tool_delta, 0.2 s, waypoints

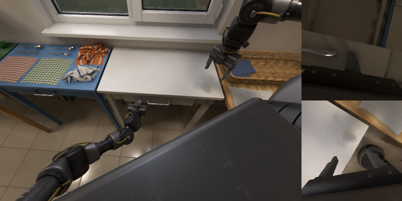R 324 441 454, 0 100 0, 59 0 -81, 89. L -72 691 445, 12 36 93, -99 0 13, 0. Base. Head -26 57. Camera 1404, 0 84 54, 100 0 0

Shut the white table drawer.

R500500500 L499500504500500500500 B500500500
